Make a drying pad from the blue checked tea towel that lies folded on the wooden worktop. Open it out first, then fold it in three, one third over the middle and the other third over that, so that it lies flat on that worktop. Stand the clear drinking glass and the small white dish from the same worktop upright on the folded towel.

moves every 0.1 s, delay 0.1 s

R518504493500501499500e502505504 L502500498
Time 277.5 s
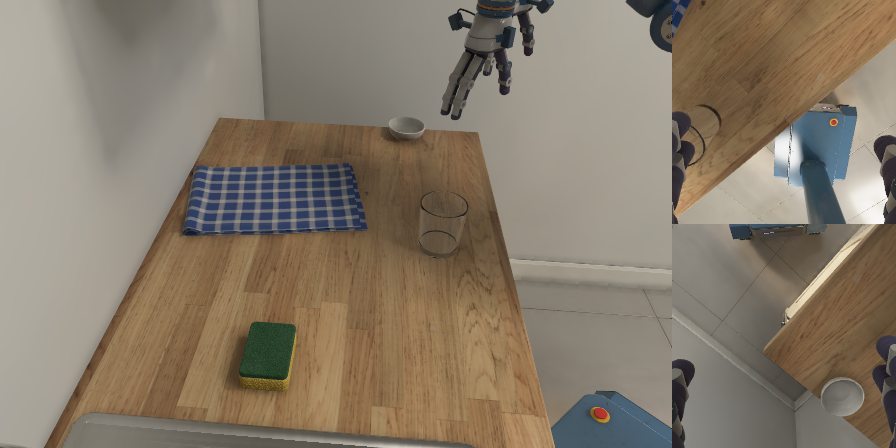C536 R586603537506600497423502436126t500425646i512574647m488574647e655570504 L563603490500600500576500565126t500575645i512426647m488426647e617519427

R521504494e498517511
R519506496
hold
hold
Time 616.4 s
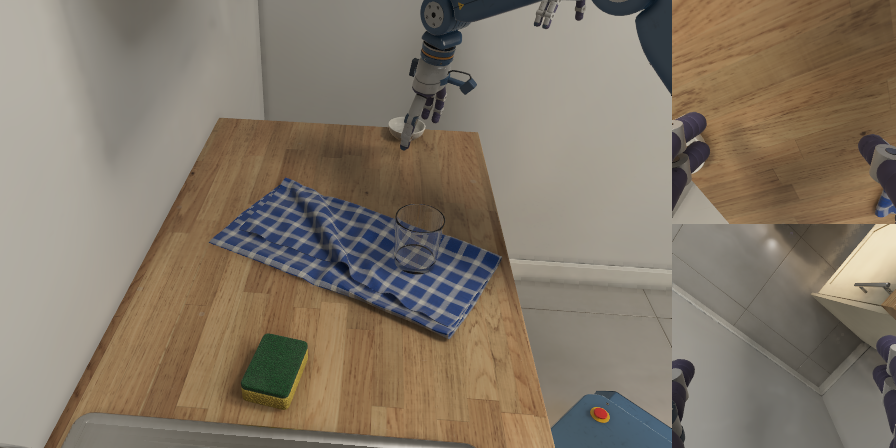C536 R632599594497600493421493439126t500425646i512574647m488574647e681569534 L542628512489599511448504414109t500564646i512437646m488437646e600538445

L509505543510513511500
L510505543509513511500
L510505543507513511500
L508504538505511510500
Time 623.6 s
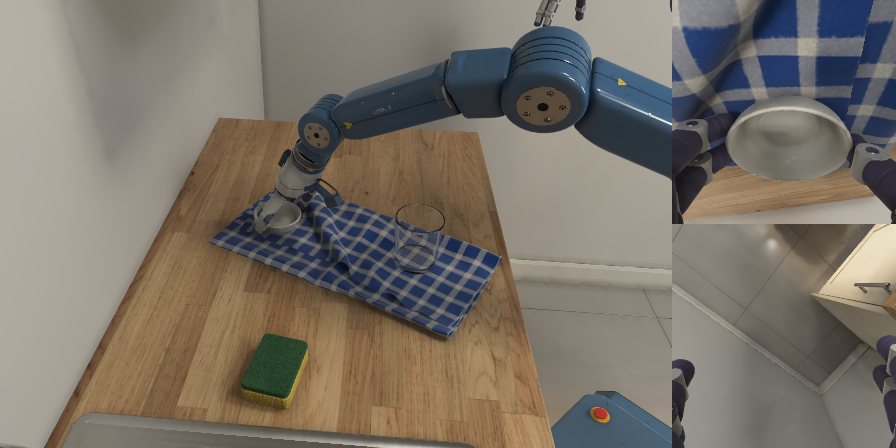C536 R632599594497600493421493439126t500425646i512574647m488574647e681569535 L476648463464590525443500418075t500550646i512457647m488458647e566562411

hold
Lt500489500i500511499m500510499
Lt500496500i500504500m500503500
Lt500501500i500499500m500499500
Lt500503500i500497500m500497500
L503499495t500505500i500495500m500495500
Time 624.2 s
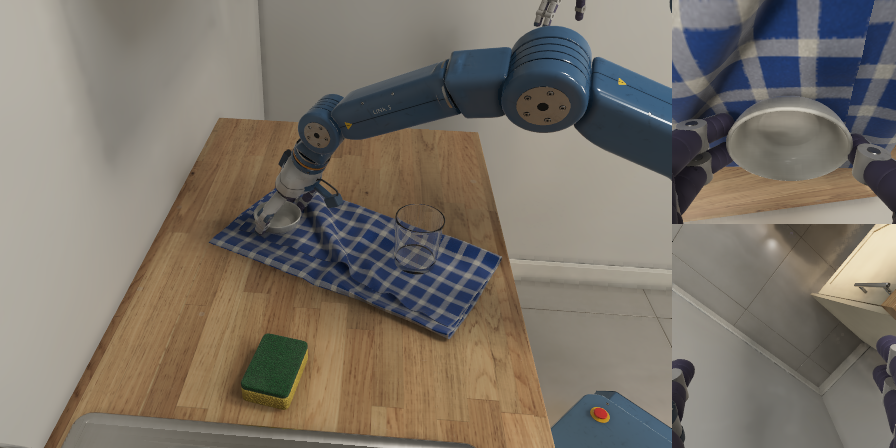C536 R632599594497600492421493439126t500425646i512574647m488574647e681569535 L476648463465590525443500418077t500551645i512456647m488457647e566562411

Lt500511500i500486500m500485500
Lt500507500i500488500m500487500
Lt500502500i500492500m500492500
hold
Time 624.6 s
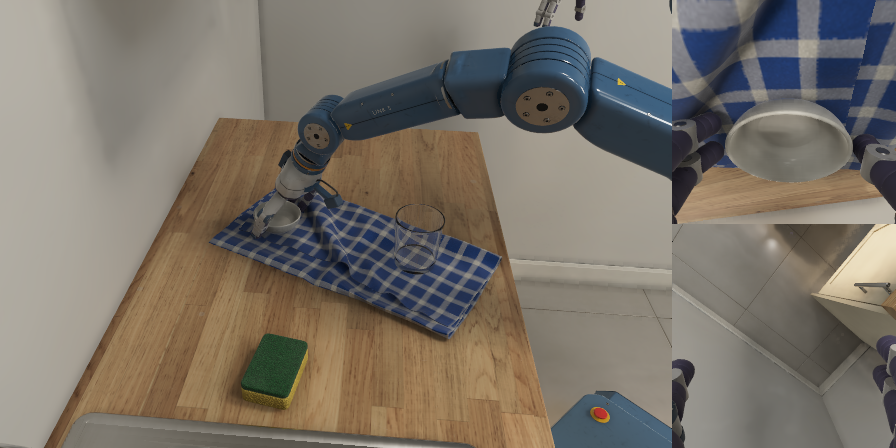C536 R632599594497600492421493439126t500425646i512574647m488574647e681569535 L476648463465590525443500418098t500560646i512445647m488445647e566562411

Lt500498500
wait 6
L504498495
hold
hold
hold
L507484492t500501500m500499500
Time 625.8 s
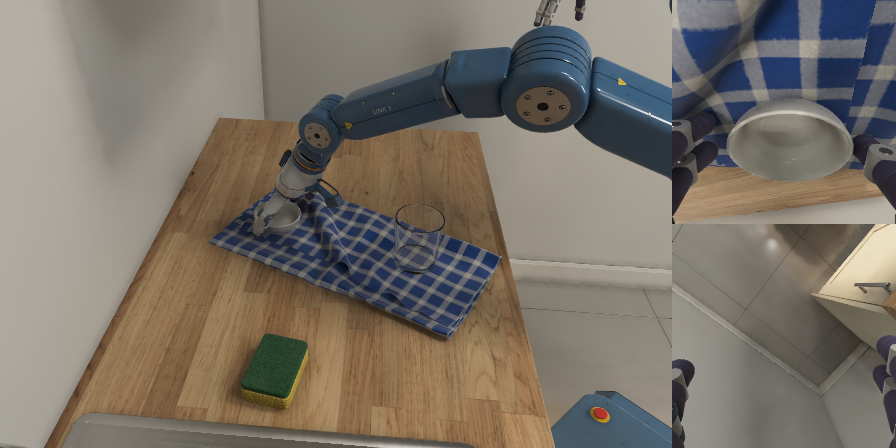C536 R632599594497600492421493439126t500425646i512574647m488574647e681569535 L476648463465590525443500418098t500558646i512443647m488443647e566562411

L511469490
L516455493
L520450499
L523451512
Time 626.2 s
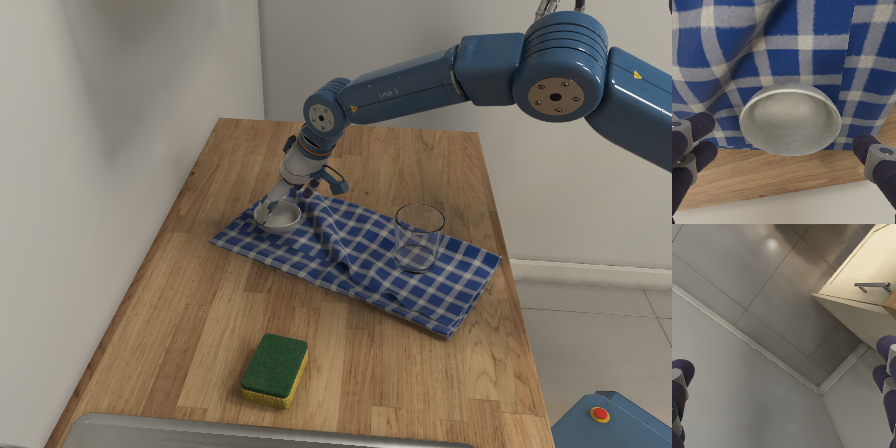C536 R632599594497600492421493439126t500425646i512574647m488574647e681569534 L479638462464590526442500418098t500559646i512443647m488443647e569555406

L525458524
L525464533
L526466536
L525467536
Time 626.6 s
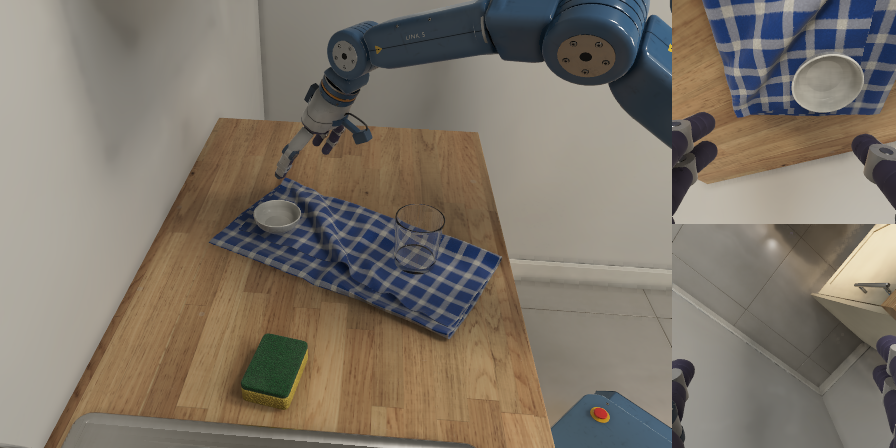C536 R632599594497600493421493439126t500425646i512574647m488574647e681569534 L488620472464590525443500418099t500559646i512443647m488443647e576544409

L524469533
L521473528
L516479521
L510489510
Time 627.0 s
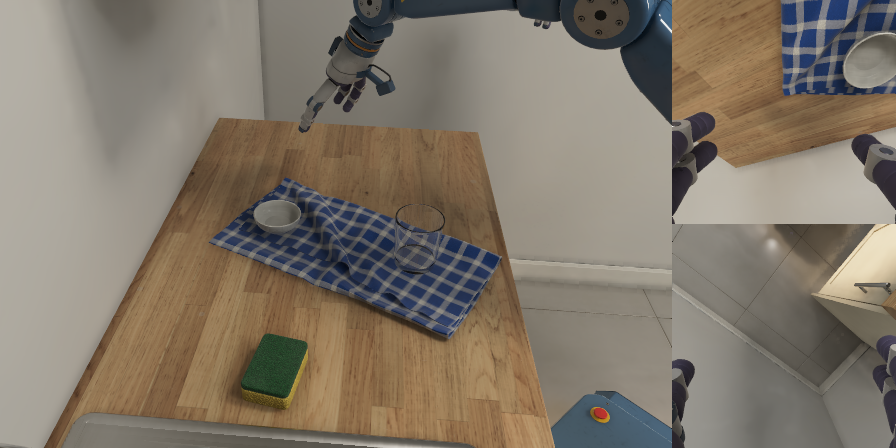C536 R632599594497600493421493439126t500425646i512574647m488574647e681569535 L497608488464590524443499418099t500559646i512443647m488443647e583538419

L504496501
L502499496
hold
hold
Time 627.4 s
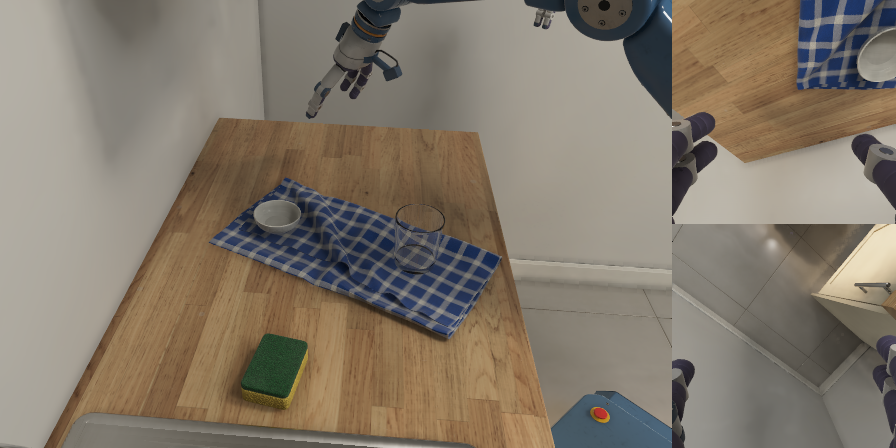C536 R632599594497600492421493439126t500425646i512574647m488574647e681569535 L499605491464590525443500418099t500559646i512443647m488443647e585537422

hold
hold
hold
hold
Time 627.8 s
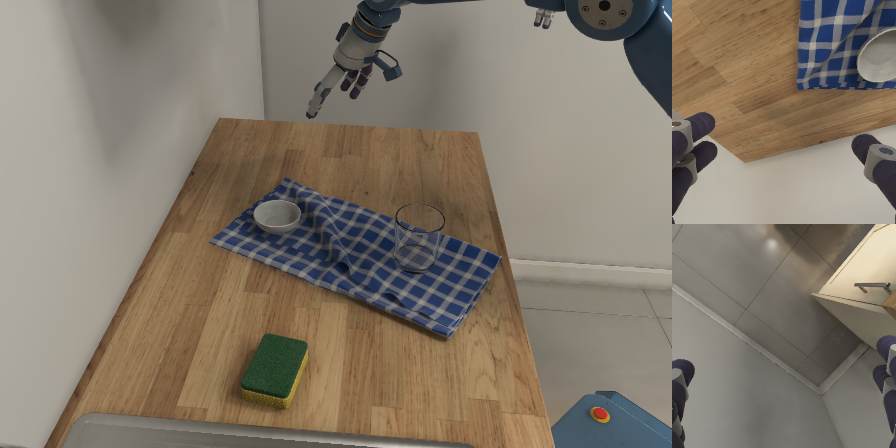C536 R632599595497600492421493439126t500425646i512574647m488574647e681569535 L499605491464590525443500418099t500559646i512443647m488443647e585537422

hold
hold
hold
hold
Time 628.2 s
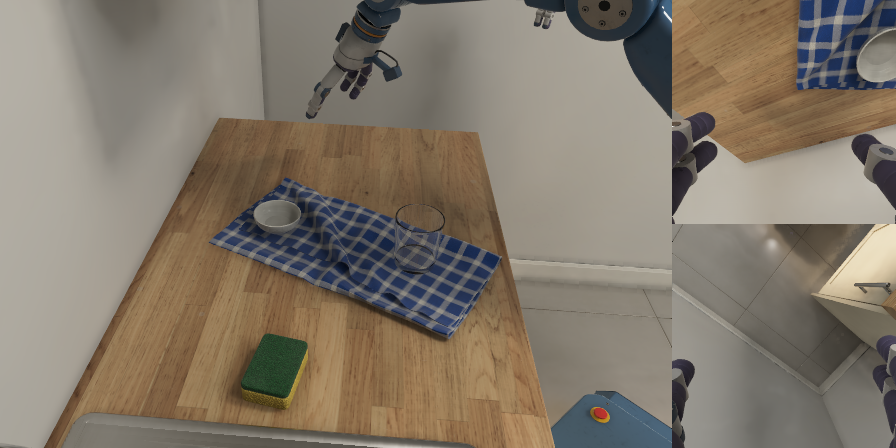C536 R632599594497600492421493439126t500425646i512574647m488574647e681569535 L499605491464590525443500418099t500559646i512443647m488443647e585537422

hold
hold
hold
hold
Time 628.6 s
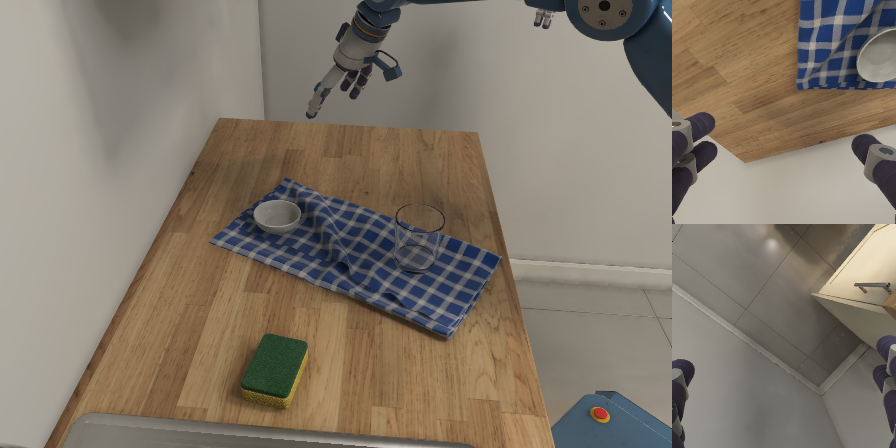C536 R632599595497600492421493439126t500425646i512574647m488574647e681569535 L499605491464590525443500418099t500559646i512443647m488443647e585537422

done
